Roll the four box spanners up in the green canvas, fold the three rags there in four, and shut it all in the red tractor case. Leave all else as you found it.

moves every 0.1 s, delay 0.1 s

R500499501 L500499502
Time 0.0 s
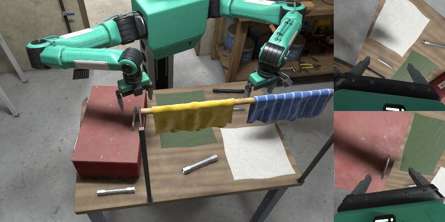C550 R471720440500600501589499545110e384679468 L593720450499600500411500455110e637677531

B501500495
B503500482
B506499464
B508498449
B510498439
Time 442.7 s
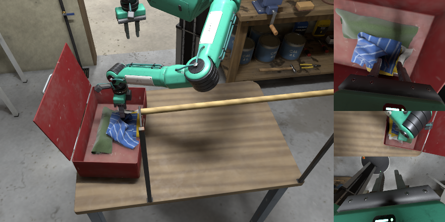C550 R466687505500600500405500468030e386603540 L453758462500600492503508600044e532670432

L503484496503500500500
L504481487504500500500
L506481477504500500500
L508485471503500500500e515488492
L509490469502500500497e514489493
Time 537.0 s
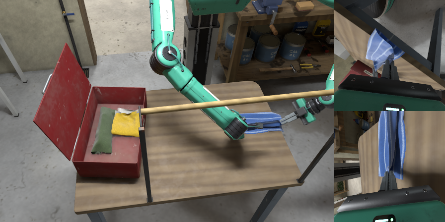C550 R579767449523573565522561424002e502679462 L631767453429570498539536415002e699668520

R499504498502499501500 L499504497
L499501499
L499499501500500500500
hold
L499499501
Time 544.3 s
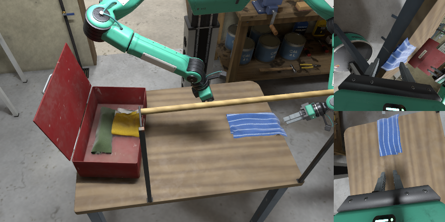C550 R549734453542591506514500401022e444644468 L641774462418557499448424462060e698689537

L497500505485510500500
L497501505485510500500
L497501505487509500500
L497500504489508500500
L498500502492505500500
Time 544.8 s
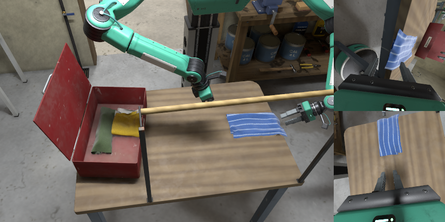C550 R549734453542591506514500401022e444644468 L639775464417556500444417493063e697691540

L499500502496503500500
hold
hold
hold
L496502498
L492505495
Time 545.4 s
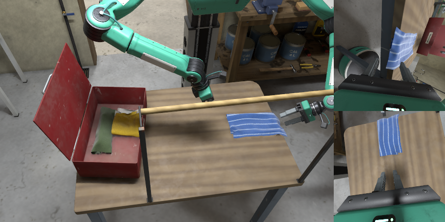C550 R549734453542591506514500401022e444644468 L639775465417556500444417499063e697692540

L487506494
L482505494
L480503496e492504490
L479501498499500500500
L481499498
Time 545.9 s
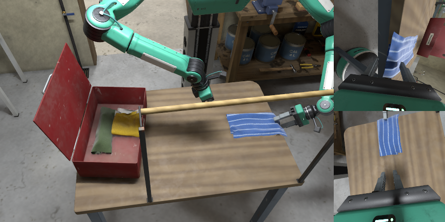C550 R549734453542591506514500401022e444644468 L631778461417556500444417499063e693694537

L484499499
L490499499
L496499500500500500497
L500497501
L501495501500500500495
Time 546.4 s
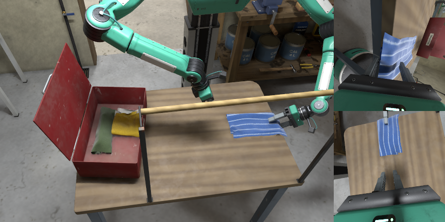C550 R549734453542591506514500401022e444644468 L625778461417556500444417500060e692696535

L503495501
L505496501500500500494
L506496501
L506493501500500500494
L506493502
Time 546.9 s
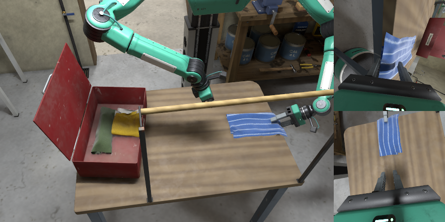C550 R549734453542591507514500401022e444644468 L627778461417556500444417499045e693695536

L506490501499500500494
L506490501
L505487500499500500494
L505493502500500500494
L503498501500500500494
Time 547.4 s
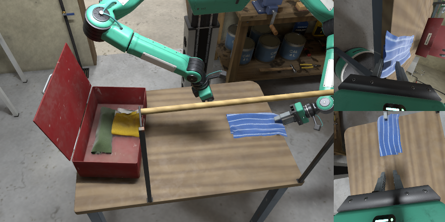C550 R549734453542591506514500401022e444644468 L630774461417556500444417500033e694693537

L502499500500500500494
L500499500500500500495
hold
hold
L500499502500500500494
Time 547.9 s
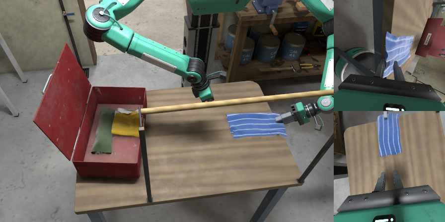C550 R549734453542591506514500401022e444644467 L631774461417556500444417500024e695693537

L501499501
L501499500500500500494
L501500500
L501500501500500500496
L501500501
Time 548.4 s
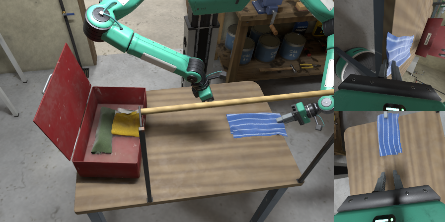C550 R549734453542591506514500401022e444644468 L631774461417556500444417500006e695693537

L501500501500500500497
hold
hold
L501500501
L501500501499500499497
hold
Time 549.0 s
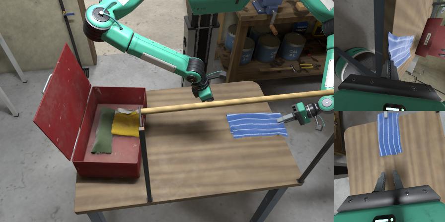C550 R549734453542591506514500401022e444644468 L632774461417555500445417499002e695693537

hold
L499500501500500500504
hold
L499499501
hold
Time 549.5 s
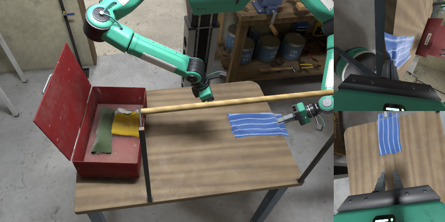C550 R549734453542591506514500401022e444644468 L632774461417556499444417500002e695693537

hold
hold
hold
R500497503500501501500 L498496501500500499500
R501494506500502502500 L497492501500500498500
R502489510500503503500 L496486501500500496500e507488497
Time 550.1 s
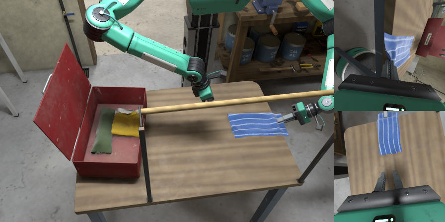C550 R549733454541591506513501401022e444644467 L632774461417556500444417500002e695693538

R504485514501505504500 L496481500500500494500e510483496
R506481517502506505500 L493476500500500492500
R506478518502507506500 L492472500500500490500
R506477519502508506500e513483493 L490469499500500489500e506488496
R506477519502508506500e514482492 L488467499499501487500e509474489
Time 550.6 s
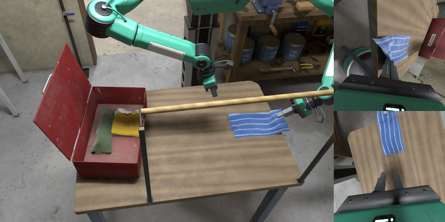C550 R552724461534594505503504400022e447639465 L629762460426567499433426500002e701683537

R506478520502508506500 L486465499499501486500e508467482
R506478519501508506500 L486464497499501485500
R506478519501507506500 L484464498500501484500
R506477519501507506500 L484463498499501484500
R506477520501508507500 L483463498499502484500
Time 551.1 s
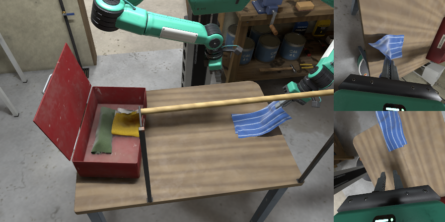C550 R556713471524597503488506401022e455630462 L621744459447585500415447502002e704669530

R506478520501508507500 L482462497499503484500
R506478519501508506500 L481462496499503483500
R506478519501508506500e521480496 L480462495499504483500e481477464
R506477519500508506500e523478496 L479461495499505483500e477475461
R506477520500508506500e524479497 L480461495499507484500e475475463
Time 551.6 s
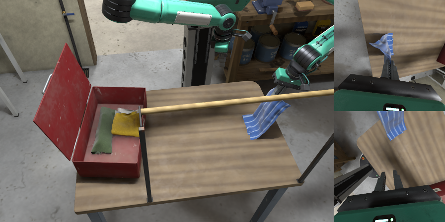C550 R560701480512599502472505404022e465620459 L612724456474597500404474508002e699658515

R506477520500508506500 L483461494499509487500e475476467
R506477519500508506500 L487463494499511489500
R506480517499507505500 L491465493500514492500
R505483515499506504500 L493466493500517495500
R503488511500504503500 L495467493501518496500
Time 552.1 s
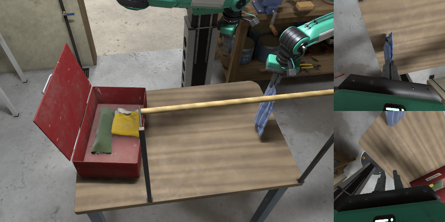C550 R563690489503600500460501408022e478609458 L605707453493600501404493526002e688645500

R502492507500502502500 L495468493501518496500
R500496503500501501500 L495468492501518497500
L495468492501518497500e487480490
L495469493501517497500
L495471494501515497500
